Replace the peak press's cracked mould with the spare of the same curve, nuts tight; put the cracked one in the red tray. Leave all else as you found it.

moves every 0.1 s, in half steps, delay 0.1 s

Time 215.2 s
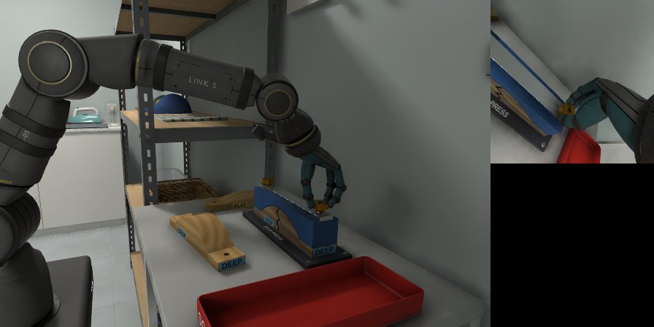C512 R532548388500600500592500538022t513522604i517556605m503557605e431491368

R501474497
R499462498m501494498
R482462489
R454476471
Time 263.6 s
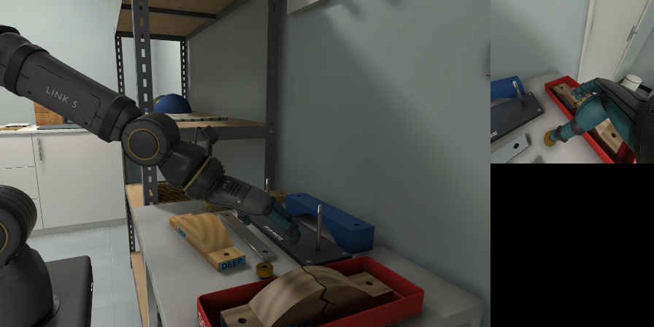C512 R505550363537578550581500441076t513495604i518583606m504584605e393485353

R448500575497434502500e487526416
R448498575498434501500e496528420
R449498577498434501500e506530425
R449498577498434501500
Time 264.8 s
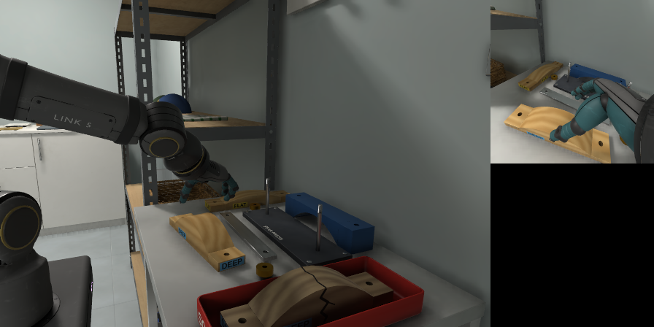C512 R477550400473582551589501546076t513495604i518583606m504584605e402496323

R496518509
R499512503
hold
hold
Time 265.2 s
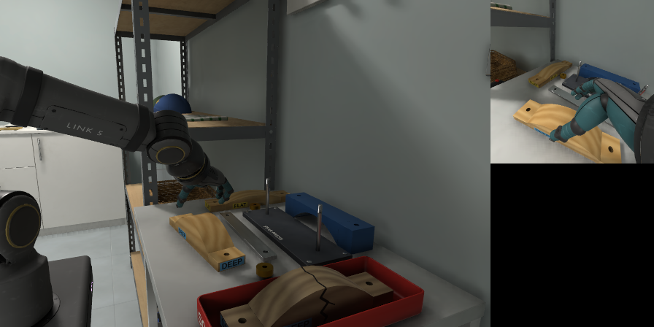C512 R475553403469582549585501552076t513495604i518583606m504584605e405497322

hold
R502512499
R504528500499502498500
R506544499
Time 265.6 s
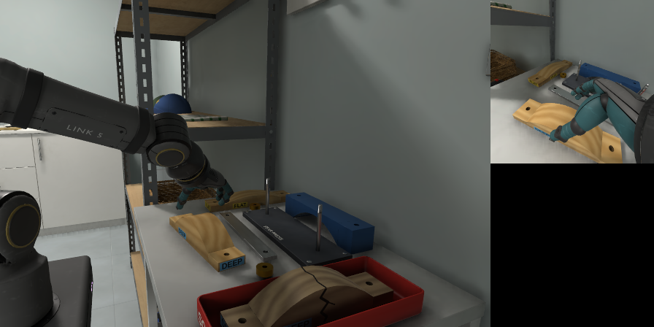C512 R475554403469582549585501552076t513495604i518583606m504584605e405497322

R505554497
R503552498
R502544499
R500526500
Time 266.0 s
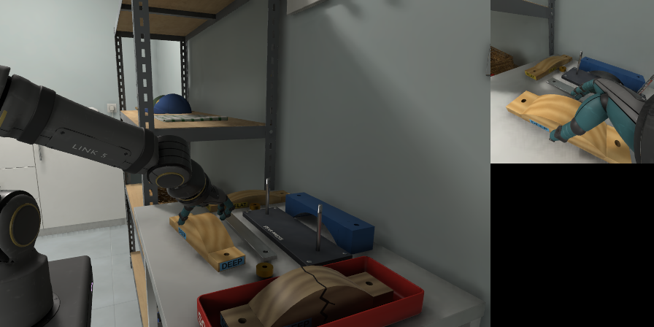C512 R476562402470582549586500552076t513495604i518583606m504584605e408498321

hold
R500504500
hold
hold
hold
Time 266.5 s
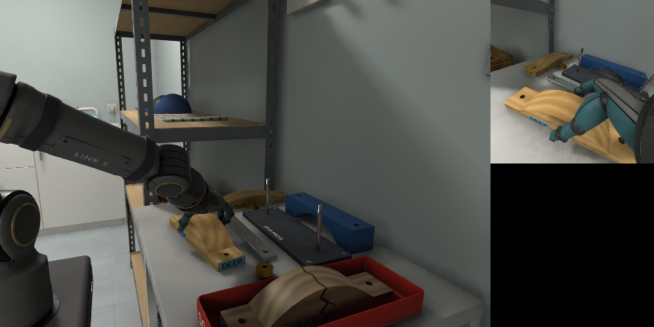C512 R476565402470582549586500551076t513495604i518583606m504584605e410499321

hold
hold
R503500501
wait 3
Rt500505501i500498500m500497500
Rt499511501i500492500m500492500
Rt499514500i500489500m500488500
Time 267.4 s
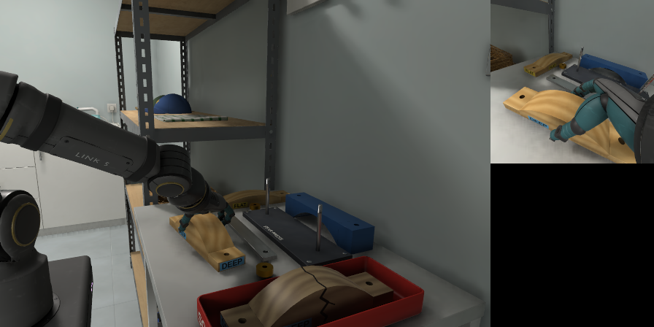C512 R476565403470582549586500551072t513497604i517582606m504582605e410499321

Ri500490500m500488500
Rt500510500i500490500m500488500
Rt501500500i500497500m500497500
Rt501513499i500495499m500497499
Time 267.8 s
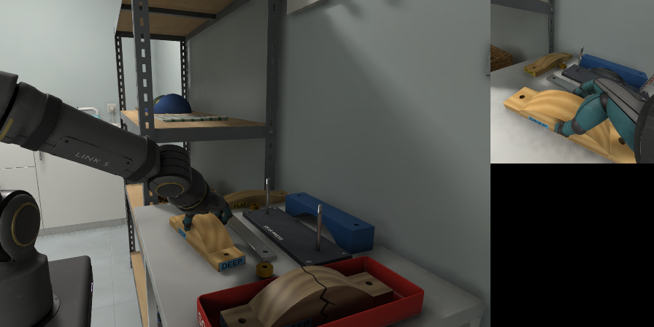C512 R476565403470582549586500551052t512506605i517571606m504571606e410499321

Rt502527496i500488499m500494499
R501496502t503536492i500481498m500490498
R501488502i500481498
R505474502t503534491i499478496m500486497
R520454503500502500500
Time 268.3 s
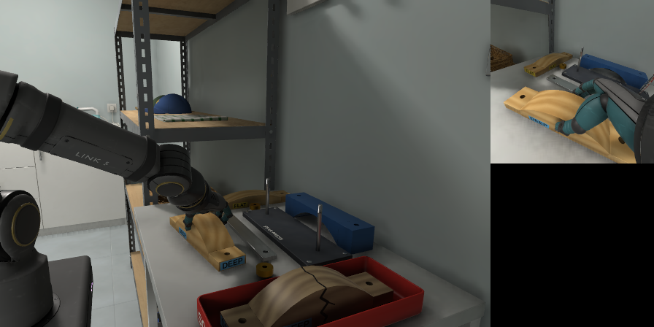C512 R476565403470582549586500552050t512509605i518572606m504572605e410499321

R538436506500504500500
R565424509500506500500
R586420513500508500500
R599420517500510500500
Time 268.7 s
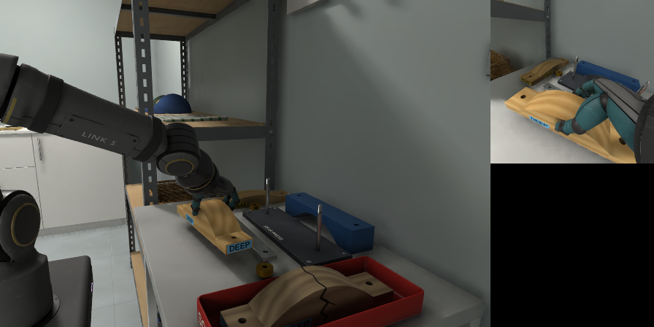C512 R481556404471582549587500550050t512509605i517571605m503572605e410496325

R605422519502510499500
R608424519502510499500
R609426518502510499500
R609434518499512498500
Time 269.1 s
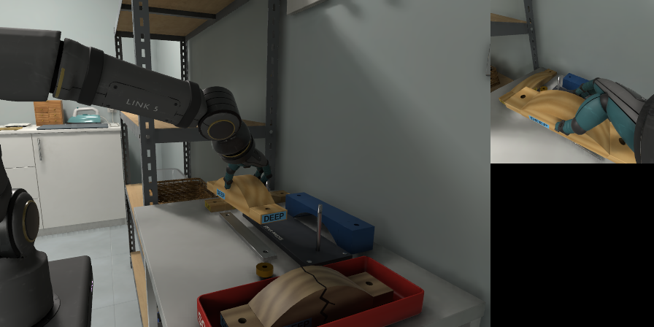C512 R498543407474582551589500545050t512509605i517571605m503572605e420493333

R609446518499512498500
R596464515499510498500
R578482511500508500500
R550500506
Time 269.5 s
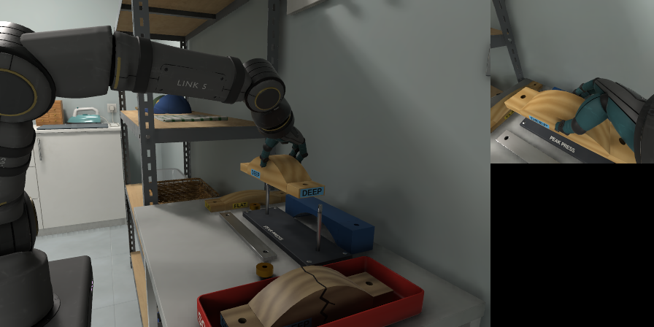C512 R516533410477582552592500540050t512509605i517571605m503572605e432496340

R525512504
R510518501
R502518499
R502514499
